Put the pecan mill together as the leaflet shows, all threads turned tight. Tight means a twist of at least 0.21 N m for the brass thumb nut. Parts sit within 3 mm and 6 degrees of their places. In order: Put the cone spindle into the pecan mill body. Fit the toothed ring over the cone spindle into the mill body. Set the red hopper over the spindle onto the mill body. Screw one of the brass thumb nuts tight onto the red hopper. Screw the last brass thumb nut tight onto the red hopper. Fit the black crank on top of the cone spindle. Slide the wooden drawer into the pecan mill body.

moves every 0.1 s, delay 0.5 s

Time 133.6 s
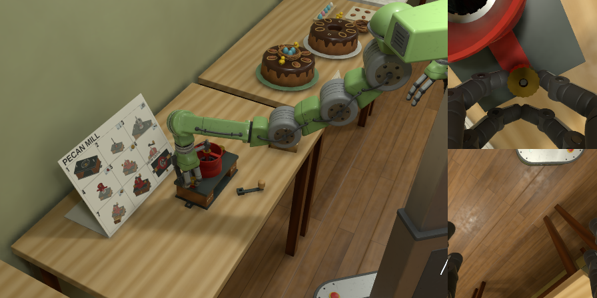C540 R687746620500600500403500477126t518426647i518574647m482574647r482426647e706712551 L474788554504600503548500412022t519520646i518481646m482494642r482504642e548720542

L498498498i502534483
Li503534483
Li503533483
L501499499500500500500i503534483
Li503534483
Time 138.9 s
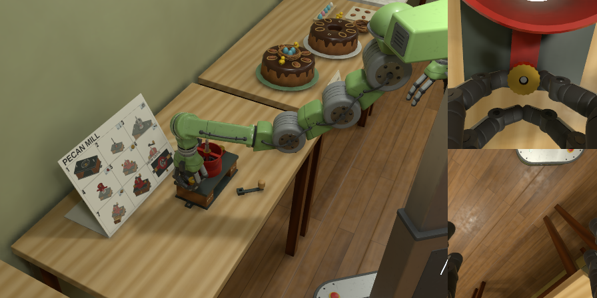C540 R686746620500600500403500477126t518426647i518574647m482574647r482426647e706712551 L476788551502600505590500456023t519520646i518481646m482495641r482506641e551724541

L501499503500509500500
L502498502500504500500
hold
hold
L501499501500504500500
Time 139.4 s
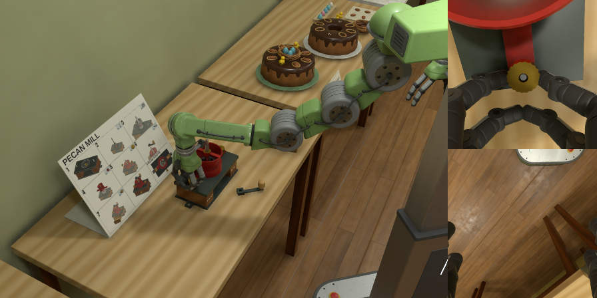C540 R686746620500600500403500477126t518426647i518574647m482574647r482426647e706712551 L474788552503600504576500435022t519519646i518481646m482495641r482506641e550722541

L501498502500508500500
L501498502500510500500
L501499502500509500500
L501499501500506500500t499476489i501533483
Li501533483
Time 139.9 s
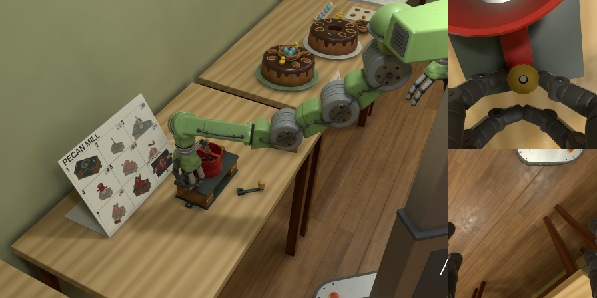C540 R686746620500600500403500477126t518426647i518574647m482574647r482426647e706712551 L474788552503600504573500431022t519520646i518481646m482495641r482506641e549722541

Li502533483
Li502533483
L501498500501502500500i502533483
L501498501501505500500i502533483
L500498501500508500500i502533483
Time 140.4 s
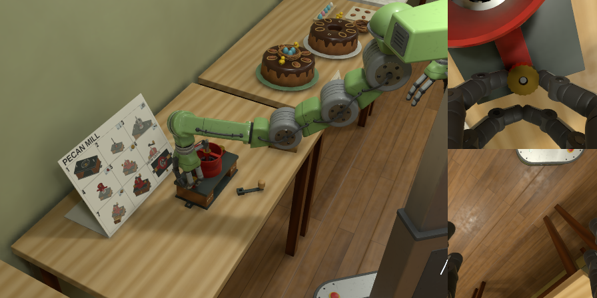C540 R686746620500600500403500477126t518426647i518574647m482574647r482426647e706712551 L474788553504600503564500423022t519520646i518481646m482495641r482506641e549721542

L500498501500510500500i502533483
L500498501500510500500i502533483
Li502533483
Li502533483
Li502533483
L500499499500501501500i503533483
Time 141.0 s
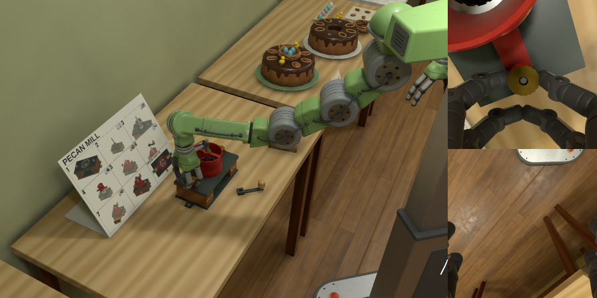C540 R686746620500600500403500477126t518426647i518574647m482574647r482426647e706712551 L474788553504600503557500418023t519520646i518481646m482495641r482506641e548721542

Li503533483
Li503533483
L500499499500501500500i503533483
L499498499500505500500i503533483
L499498500500508500500i503533483
L498498500500509500500i503533483
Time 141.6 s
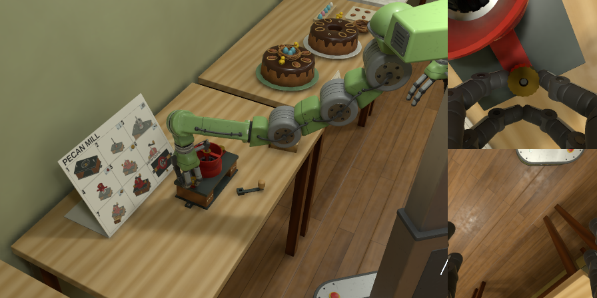C540 R687746620500600500403500477126t518426647i518574647m482574647r482426647e706712551 L474788554504600503553500415023t519520646i518481646m482495641r482506641e548721542

L498498499500509500500i503533483
L498498499500506501500i504532483
L498498498500503501500i504532483
L498498498i504532483
Li504532484
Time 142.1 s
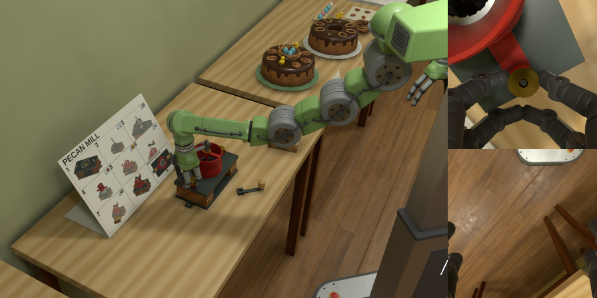C540 R687746620500600500403500477126t518426647i518574647m482574647r482426647e706712551 L474788554505600503546500411022t519520646i518482646m482495641r482506641e547720543

L500499499500500500500i504532484
Li504532484
L500499499i504532484
Li504532484
L501499499500500500500i505532484
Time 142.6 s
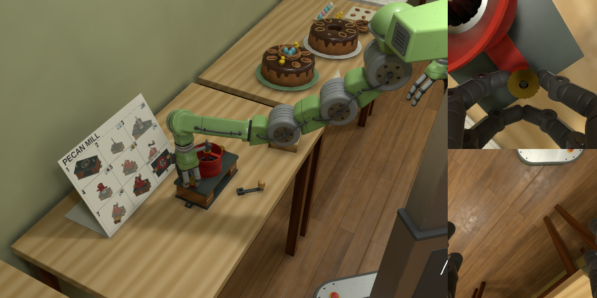C540 R687746620500600500403500477126t518426647i518574647m482574647r482426647e706712551 L474788555506600503540500408021t519519646i518482646m482495641r482506641e547720543

Li505532484
hold
Lm500516491r500484491
L501499499m500515491
Lr500485491
Lm500514491
Lr500486491
Lm500513491
Lt499486495i500519493m500506496r500494496
Lt500499499i500502499m500497500r500503500
Lt500501500i500499500m500495501r500506501
Lt500501500i500499500m500494501r500506501
Lt500501500i500499500
Lt500502500i500498500
Lt500508500i500492500m500487503r500512503
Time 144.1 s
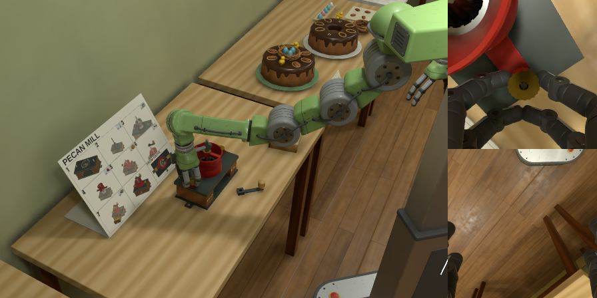C540 R686746620500600500403500477126t518426647i518574647m482574647r482426647e706712551 L475788555506600503540500409023t519520646i518482646m482494640r482507640e547720543

Lt499511500i500489500m500483504r500516504
Lt499507500i500491500m500483504r500516504
Lt500502500m500489503r500510503
Lt500499500r500506502
hold
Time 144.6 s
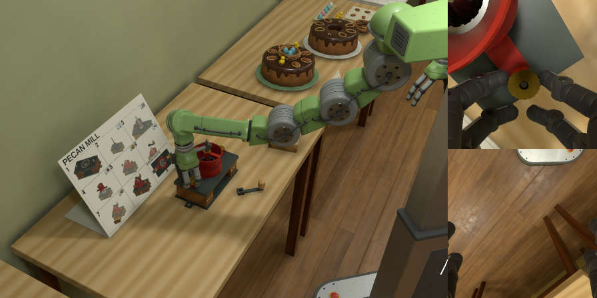C540 R686746620500600500403500477126t518426647i518574647m482574647r482426647e706712551 L474788555506600503540500408031t519525646i518478646m482487641r482514642e547720543

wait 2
L501498496500486501500r500499500
L500498493500471501500t500495499i500507499m500507499r500492498
L502498493500464501500t500498500i500502500m500502500r500498500
L504498495500463501500t500496499i500505499m500505499r500495499
L506499496500462500500t500491498i500512497m500512497r500488497
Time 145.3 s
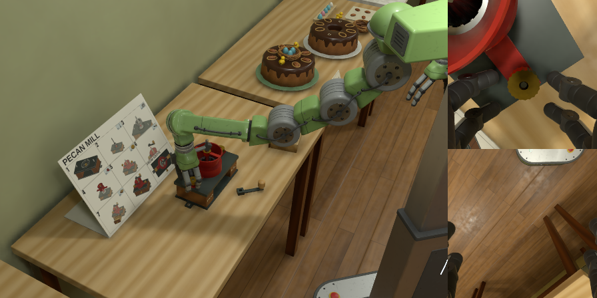C540 R686746620500600500403500477126t518426647i518574647m482574647r482426647e706712551 L475788555506600503540500408046t518531647i518469646m482469646r482531647e547720543

L507499496500464500500t500500501i500500501m500499501r500501501
L504499498500480500500r500504501
L502499499500496500500i500493502r500507502
L500499500500503500500t500502500
Li500499500
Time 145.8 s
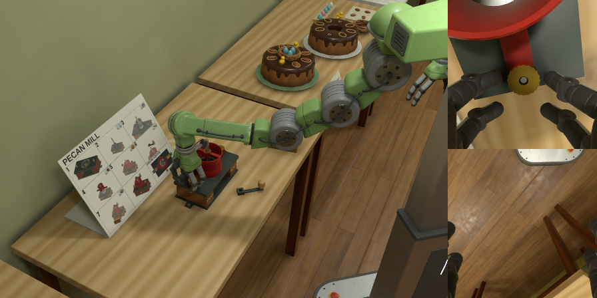C540 R686746620500600500403500477126t518426647i518574647m482574647r482426647e706712551 L475788552502600505581501442038t518527646i518473646m482474646r482527646e551723541

hold
hold
Lt500497500i500503500m500503500r500497500
Lt500491500i500508500m500509500r500492500
Lt500488500i500512500m500512500r500488500
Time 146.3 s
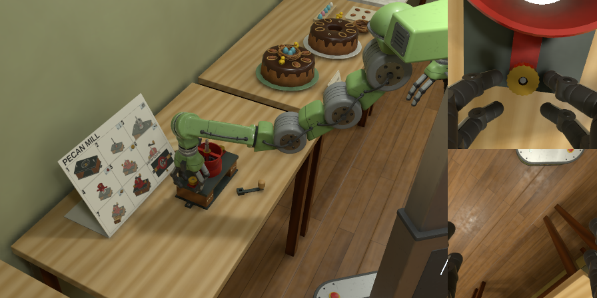C540 R686746620500600500403500477126t518426647i518574647m482574647r482426647e706712551 L476788552502600505592500462040t518528647i518472647m482472647r482528647e552724541

Lt500488500i500512500m500512500r500488500
Lt500498498i500503498m500504498r500497498
Lt500490495i500515493m500512494r500488494
Lt500481490i500527486m500522487r500479488
Lt500478490i500531485m500524487r500475487
Lt500475489i500533484m500519490r500481490
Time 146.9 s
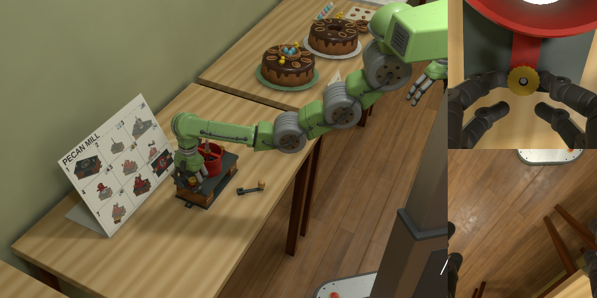C540 R687746620500600500403500477126t518426647i518574647m482574647r482426647e706712551 L476788552502600505592500461025t518521648i518479648m482483647r482518647e552724541

L500498500500504500500m500517492
L500498500500509500500r500483492
L499498500500511500500m500517491r500483491
L499498500500512501500
L499498500500512501500
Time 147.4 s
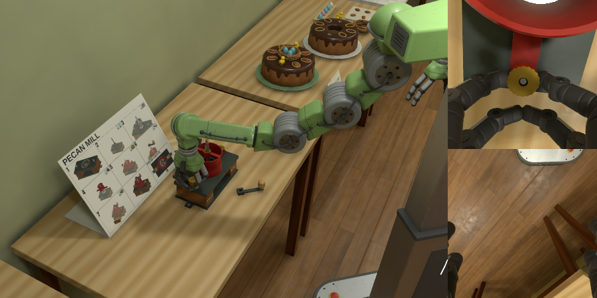C540 R686746620500600500403500477126t518426647i518574647m482574647r482426647e706712551 L476788552502600505592500461023t519520646i518481646m482495640r482505640e552724541

L499498500500511500500
hold
hold
hold
L499498498500504501500
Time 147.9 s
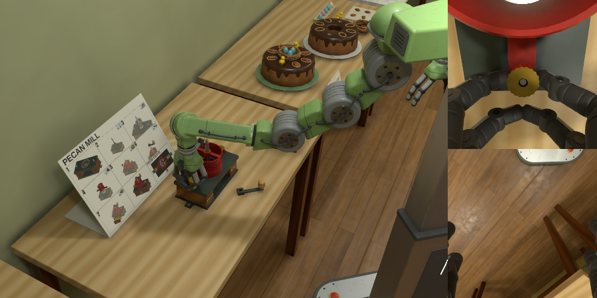C540 R687746620500600500403500477126t518426647i518574647m482574647r482426647e706712551 L476788552502600504584500445022t519519646i518481646m482495641r482506641e551723541

L498498498500506501500
L498498497500505500500
L499498497
hold
Li501532484
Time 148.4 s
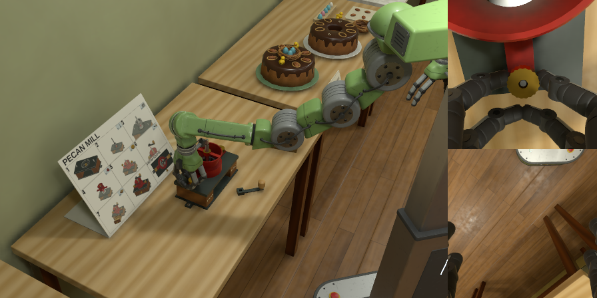C540 R687746620500600500403500477126t518426647i518574647m482574647r482426647e706712551 L475788553503600504580500440022t520519646i518481646m482495641r482506641e550723541

L499498497i501532484
L498498497500503501500i502532484
L498498497500506501500i502532484
Lt498476489i502532484
L499499498500502500500i502532484
Li502532484
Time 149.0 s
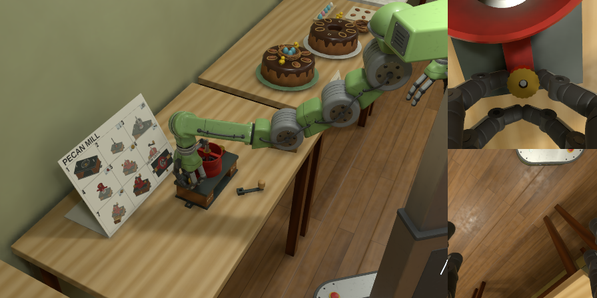C540 R686746620500600500403500477126t518426647i518574647m482574647r482426647e706712551 L475788553504600504577500436022t520519646i518481646m482495641r482506641e550722541

L499498497i502532484
L501499499500500500500i502532484
Li502532484
Li503532484
Li503532484
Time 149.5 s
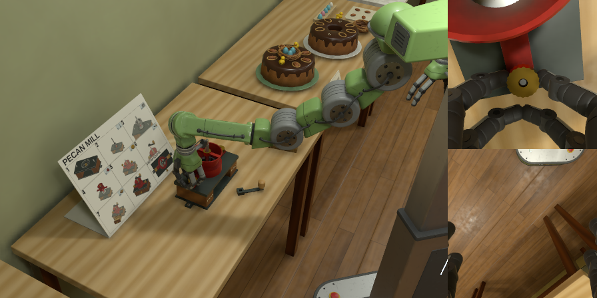C540 R686746620500600500403500477126t518426647i518574647m482574647r482426647e706712551 L475788553504600504574500433022t520520646i518481646m482495641r482506641e549722541

Li503532484
Li503532484
hold
Lm500516490r500484490
Lt499477490i500530486m500515491r500485491
Lt500489496i500515495m500506496r500494496
Lt501500500i500501500m500497500r500502500
Lt500501500i500499500m500496500r500504500
Lt500501500i500499500m500496501r500504501
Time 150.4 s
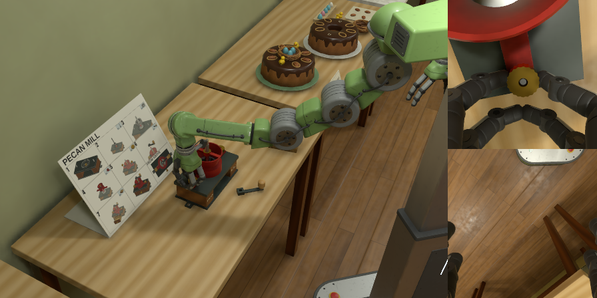C540 R686746620500600500403500477126t518426647i518574647m482574647r482426647e706712551 L475788553504600504574500433023t519520646i518481646m482495641r482506641e549722541

Lt499501500i500498500
Lt500503500i500497500m500497501r500503501
Lt500510500i500490500m500484503r500515503
L502499500m500481504r500518504
Lt500505500i500494500m500483504r500517504
Lm500490502r500510502
Li500499500m500495501r500505501
